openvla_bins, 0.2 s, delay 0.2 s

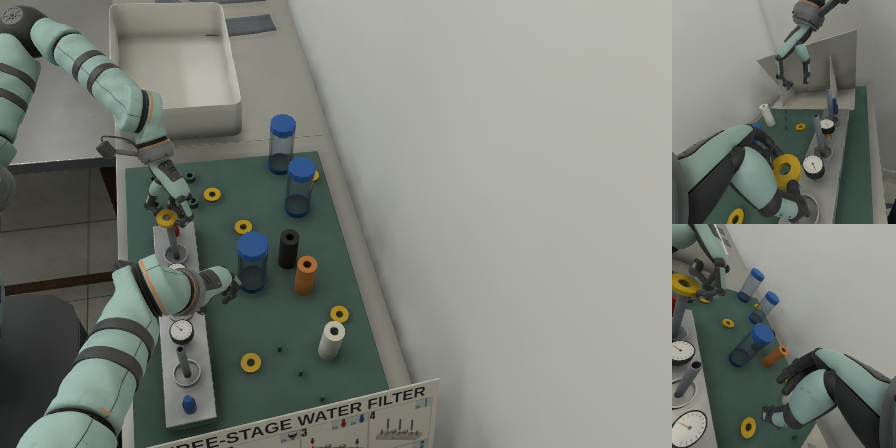R -197 125 829, -14 56 82, 73 -50 47, 29, tips 13 17 105, 17 63 106, 4 54 103. L -312 -4 945, -31 82 48, -90 -42 13, 21, tips 14 -16 91, 14 -61 92, 5 -38 55. Base. Camera 985, 14 -57 -81

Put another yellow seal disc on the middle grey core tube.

128 128 128 128 128 128 194 128 127 128 128 129 128 128 127 125 128 128 128 128 128 128 16 128 128 128 128 128 128 128 128 128 128 128 128
